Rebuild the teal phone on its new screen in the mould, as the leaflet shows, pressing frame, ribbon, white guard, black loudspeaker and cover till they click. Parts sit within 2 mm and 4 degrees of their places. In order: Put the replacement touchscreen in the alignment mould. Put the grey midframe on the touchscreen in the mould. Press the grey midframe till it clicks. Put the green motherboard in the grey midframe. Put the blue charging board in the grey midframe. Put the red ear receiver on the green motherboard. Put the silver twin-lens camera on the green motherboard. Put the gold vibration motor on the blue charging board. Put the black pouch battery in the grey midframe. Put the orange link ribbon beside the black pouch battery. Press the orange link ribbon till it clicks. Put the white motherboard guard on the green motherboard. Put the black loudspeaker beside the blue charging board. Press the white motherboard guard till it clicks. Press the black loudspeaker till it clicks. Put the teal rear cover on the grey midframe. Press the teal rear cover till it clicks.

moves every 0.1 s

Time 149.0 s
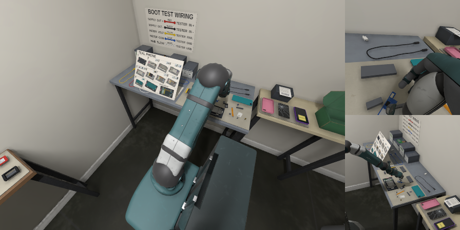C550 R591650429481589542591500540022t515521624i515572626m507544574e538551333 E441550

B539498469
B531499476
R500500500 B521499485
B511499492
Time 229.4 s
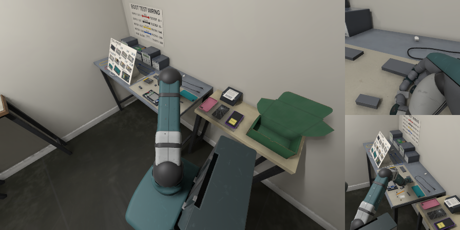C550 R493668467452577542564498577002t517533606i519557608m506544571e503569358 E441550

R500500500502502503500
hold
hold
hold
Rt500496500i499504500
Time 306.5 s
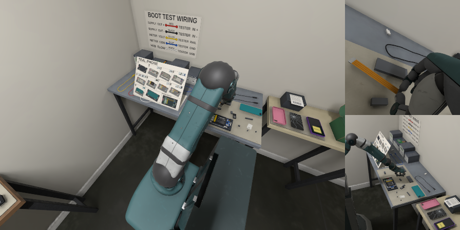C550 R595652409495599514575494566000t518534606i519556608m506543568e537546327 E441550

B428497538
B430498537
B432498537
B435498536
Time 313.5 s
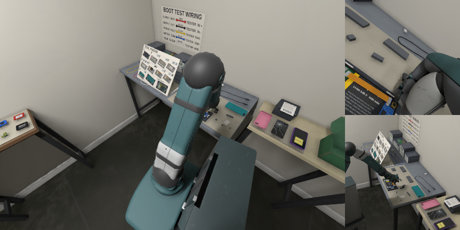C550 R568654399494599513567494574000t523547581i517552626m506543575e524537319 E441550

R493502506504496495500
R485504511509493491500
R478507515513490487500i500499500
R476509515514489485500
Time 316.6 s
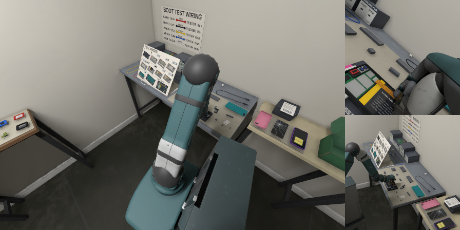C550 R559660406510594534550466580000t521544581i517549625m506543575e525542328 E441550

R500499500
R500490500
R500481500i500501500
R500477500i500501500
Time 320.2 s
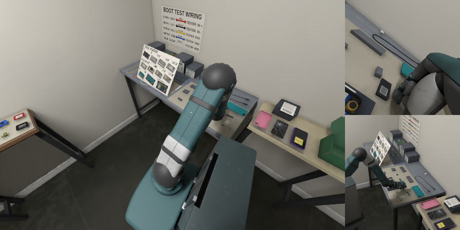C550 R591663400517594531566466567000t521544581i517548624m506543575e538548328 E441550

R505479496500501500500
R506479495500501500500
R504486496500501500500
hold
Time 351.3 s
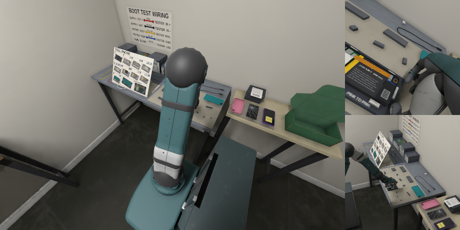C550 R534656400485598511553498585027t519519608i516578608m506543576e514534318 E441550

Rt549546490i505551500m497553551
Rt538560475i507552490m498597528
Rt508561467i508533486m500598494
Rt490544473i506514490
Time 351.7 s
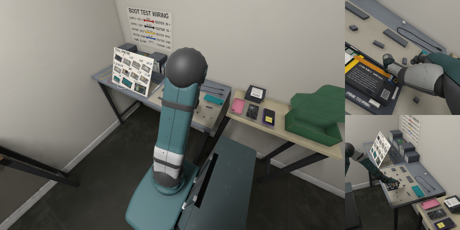C550 R534656400485598511553498585039t573579589i522635605m503632619e514534318 E441550

Rt487524484i504507494m501514490
Rt494506496i499494506m500492506
Rt496488509i492464524m499454520
Rt489471515i490430527m500412501
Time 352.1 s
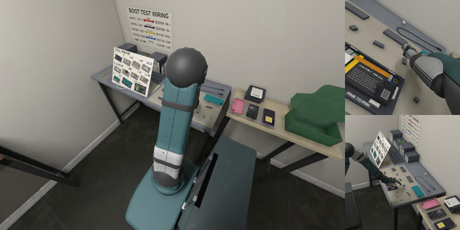C550 R534656400485598511553498585017t559599577i523629611m504634617e514534318 E441550

Rt477459510i495421515m502409464
Rt467457497i499447502m503443454
Rt475470495i501475497
Rt486483494i500494499
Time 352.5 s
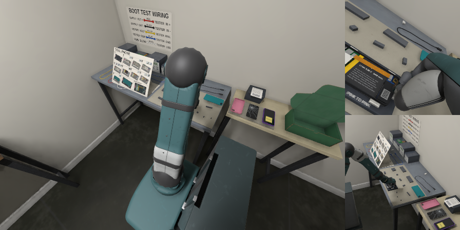C550 R534656400485598511553498585000t528552584i517554626m506544581e514534318 E441550

Ri500498500m500499494
R499500501501499499500t498498499i500497499m500500495
R491500507503495497500t497497499i500497499
R482500515506491495500i501496499
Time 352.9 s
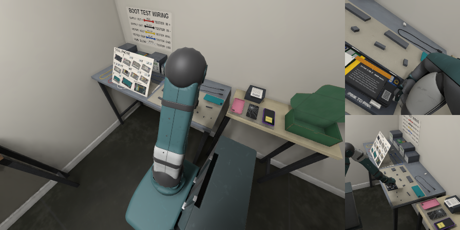C550 R533656401486598513551496586000t522546581i517551625m506543575e513535319 E441550

R470500524509486492500m500500499
R461501530513483490500
R456501530514482490500
R458502526513484491500
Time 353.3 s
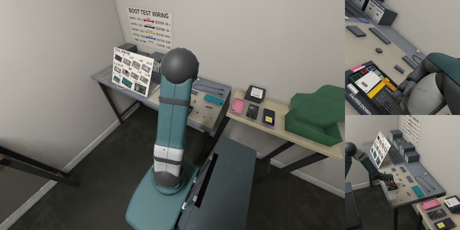C550 R518656413495596527528476593000t521544581i518548625m506543574e509538326 E441550

R471507516509490494500
R485512507504495498500
R494510501
R498504498501500500500
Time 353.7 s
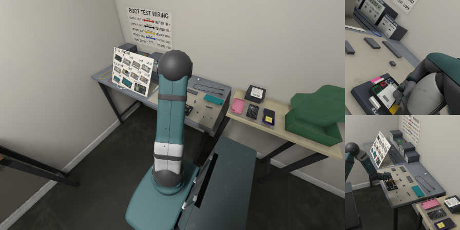C550 R511659417497594534517467593000t521544581i518548625m506543574e507541332 E441550

R499503497
hold
Ri500498499
hold
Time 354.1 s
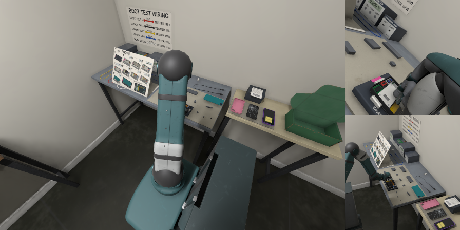C550 R511659417497594535517466592000t521544581i517550625m506543574e507541332 E441550

hold
Ri499500500
R502498498i499501500
R506490496499501499500i499500500
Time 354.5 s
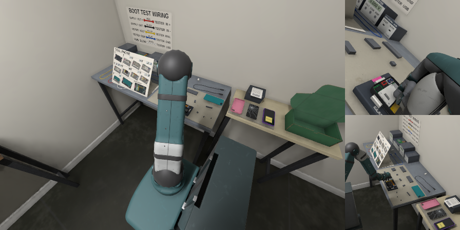C550 R511659416497594535518466592000t521544581i517549625m506543574e507541332 E441550

R511484494499501498500i500497499
R514483491500501497500
R512488492500501498500i500499500
R507495496
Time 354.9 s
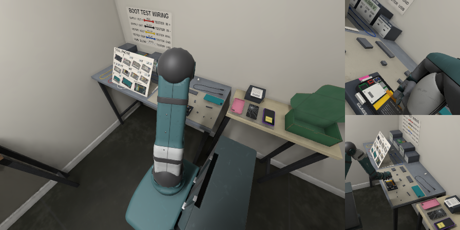C550 R516653413501594534518466592000t521544581i517547624m506543574e508537325 E441550

hold
hold
R500499500500500500500
R497501502
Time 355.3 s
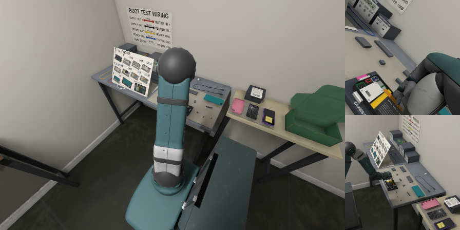C550 R516653413501594534518466592000t521544581i517548625m506543574e508537325 E441550

R490504505500499501500
R485509508500498502500
R482513509500497502500
R484514508500498502500
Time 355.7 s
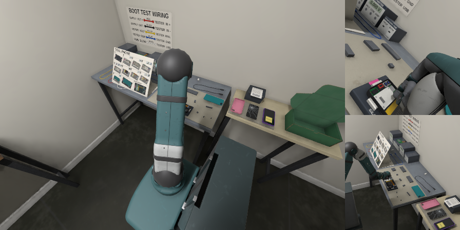C550 R510657416498594534516467593000t521544581i517548625m506543574e507539329 E441550

R491513504
R496509501
R499504500
R499503499500500500500
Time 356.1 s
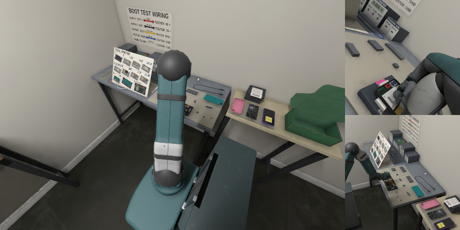C550 R509659417497594535516466593000t521544581i517548625m506543574e506541333 E441550

hold
hold
hold
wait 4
R500507500
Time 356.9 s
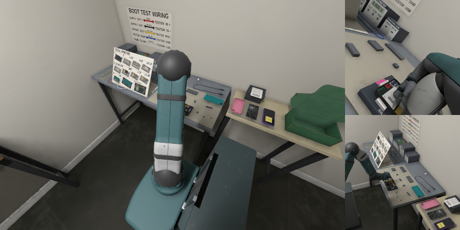C550 R508659417496594535516466593000t521544581i517548625m506543574e506541333 E441550

R500510500i500499500
R499513499
R499514500
hold
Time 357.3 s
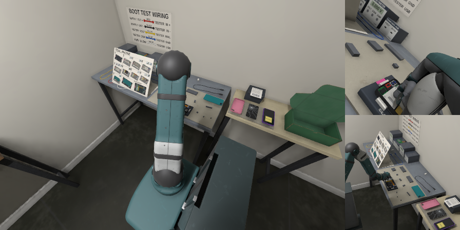C550 R508660418497593536516465592000t521544581i517548625m506543574e506542335 E441550

R499512500
R499507500i500498499
R499503500
R499502500
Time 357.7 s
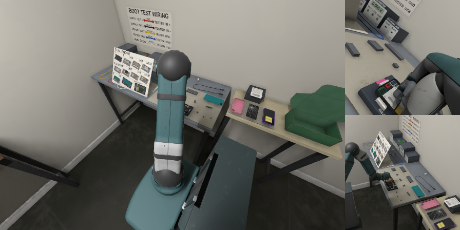C550 R508659417497593535516466593000t521544581i517549625m506543574e506542333 E441550

R499502500i500499500
Ri500500501
Ri500499500
R499500500i501497499
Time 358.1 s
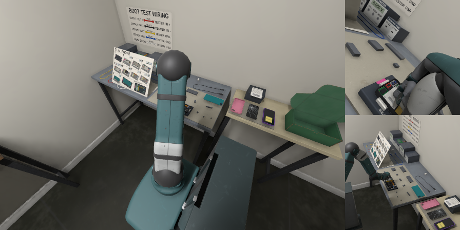C550 R508660417496594535516466593000t521544581i517549625m506543574e506541333 E441550

R498491498
R496481496
R493477493500499501500i500501500
R492481493
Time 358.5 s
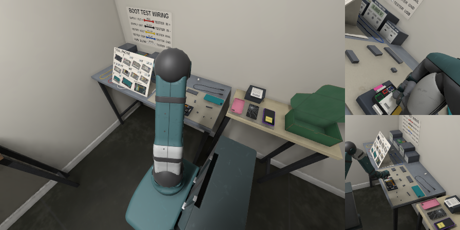C550 R507653415496594534515467593000t521544581i518546624m506543574e505538326 E441550

R494490496i499502501
hold
R499500500
hold
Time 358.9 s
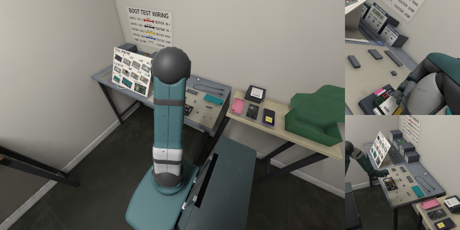C550 R505651414495594534515467593000t521544581i517548625m506543574e505536323 E441550

R502500499
R511502496500503500500
R523504492500505500500
R537507486500508499500
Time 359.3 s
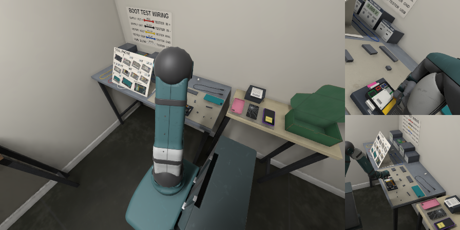C550 R512652412497594535520467592000t521544581i517548625m506543574e506536323 E441550

R547510480500511499500
R548511478500511499500
R542512479500510499500
R526514487500506499500
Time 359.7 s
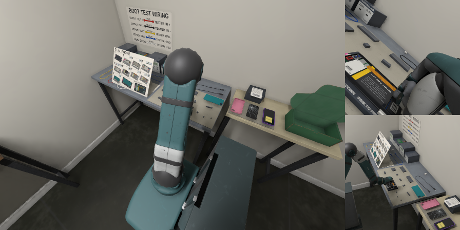C550 R530657404503594535533466588000t521544581i517548625m506543574e512537324 E441550

R511514495
R504509499
R502503499
R501503499
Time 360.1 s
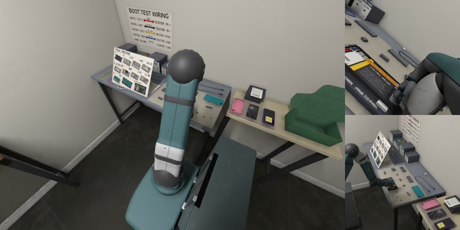C550 R531659403504594535533466588000t521544581i517548625m506543574e514539327 E441550

hold
hold
R500507500
R500510500
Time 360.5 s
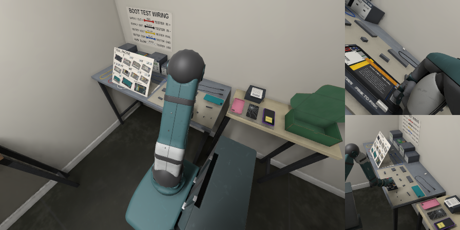C550 R531659404504593536533465588000t521544581i517548624m506543574e515539327 E441550

R500513500
R500514500498500501500
hold
R501512500
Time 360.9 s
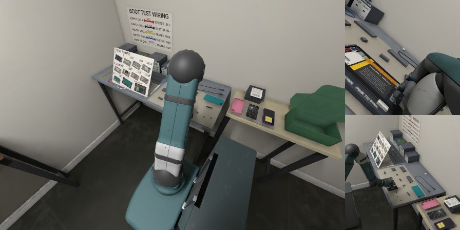C550 R531660404504593536534465587000t521544581i517548625m506543574e515539328 E441550

R501507500
R501503500
R501502500
hold
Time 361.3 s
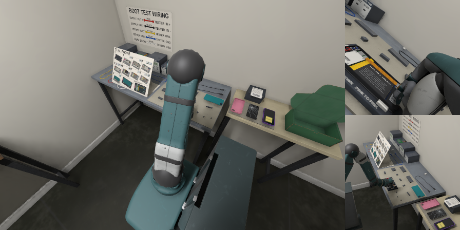C550 R531659403503594535534466588000t521544581i517548625m506543574e514539326 E441550

R500502500
hold
R501500500
R505490499500500499500
R509480498499501498500
R513477496499502498500
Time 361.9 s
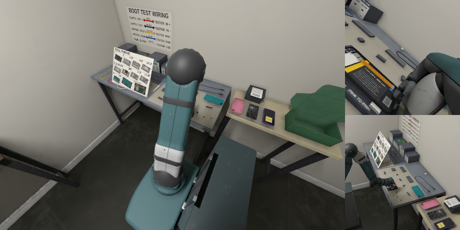C550 R533655402505594534534466588000t521544581i517548625m506543574e514536322 E441550

R514482496499502498500
R509490498
hold
hold
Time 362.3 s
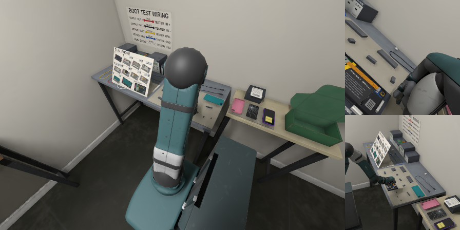C550 R537650402507594533535467588000t521544581i517548625m506543574e513534317 E441550

hold
Rt500501502i499503501
Rt499498518i498517504
Rt497481538i497537504
Rt496458540i499543500
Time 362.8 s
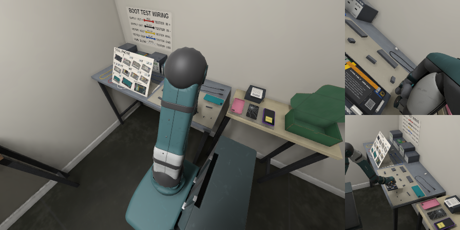C550 R537650402507594533535467588000t520542599i515565628m506543574e513534317 E441550

Rt496448524i500540496
Rt498463507i501525495
Rt499481499
Rt499492498
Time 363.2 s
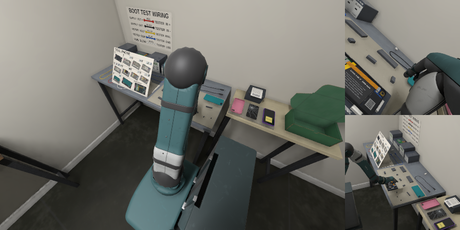C550 R537650402507594533535467588066t516492624i515603625m506543574e513534317 E441550

hold
hold
R501500514499500502500t500507501i500495500
R501500531498501505500t500510503i500494502
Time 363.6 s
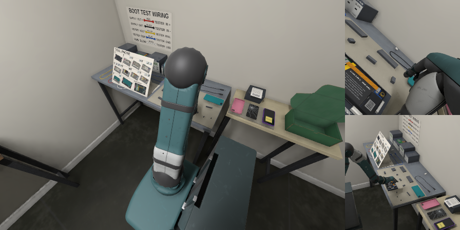C550 R537650404506594533535467588068t515489623i516601625m506543574e513534318 E441550

R501500548496501508500t500506501i499497500
R499499559495502509500t500511502i500495501m500500499
R497499565495502510500t500522501i500482502m500500497
R495499566495503510500t500502500i500498500m501500500
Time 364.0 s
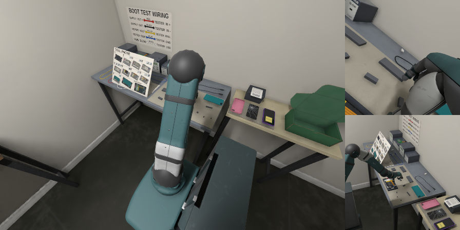C550 R536650427495597526541479589048t515504626i515591627m506544573e515541330 E441550

R493499566495503510500t500507500i500491500m500500499
R492498565495503509500t500486498i500512497m500500502
R490499564495503508500i500510498
R489499561495503508500
